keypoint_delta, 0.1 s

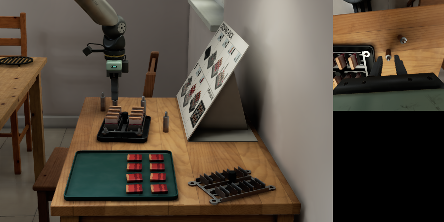R -159 495 1652, 0 100 0, -5 0 100, 30. Base. Camera 564, 1 31 95, 100 -2 0

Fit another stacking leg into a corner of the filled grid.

R500519499 B500500500
